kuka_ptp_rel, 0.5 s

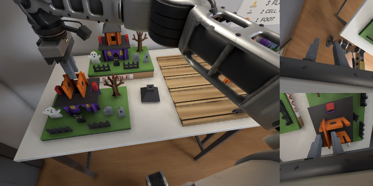R joints 95 -9 -88 54 -87 94 -18, 487 93 159, 0 0 -100, -99 15 0, 24. L joints 109 90 -98 118 95 -99 -142, 329 402 167, 0 -1 -100, 17 -98 1, 34. Torso joints 349. Base. Head -17 50. Camera 114 -22 438, 61 -19 -77, -29 -96 0

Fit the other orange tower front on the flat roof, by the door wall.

R: PTP_REL {A1 1.86, A2 20.48, A3 2.21, A4 23.86, A5 2.31, A6 2.99, A7 3.79}
